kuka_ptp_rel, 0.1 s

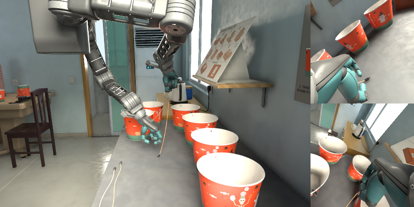R joints 82 22 -107 104 46 -45 53, 466 73 267, 1 0 -100, 66 75 1, 0, tips 18 38 105, 19 55 108, 7 45 63, -10 43 56. L joints 19 19 -79 96 -6 -56 52, 326 -75 58, 0 1 -100, -83 56 0, 11, tips 17 -29 106, 17 -66 108, 7 -43 74, -10 -40 66. Torso joints 555. Base. Camera 101 -957 453, 26 94 -21, 96 -27 -2

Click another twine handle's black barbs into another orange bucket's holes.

R: PTP_REL {A1 0.00, A2 0.06, A3 -0.02, A4 0.07, A5 -0.02, A6 -0.01, A7 0.01}
L: PTP_REL {A1 0.30, A2 -0.14, A3 0.03, A4 -1.37, A5 0.52, A6 1.42, A7 -0.56}
L: GRIP(10.7)
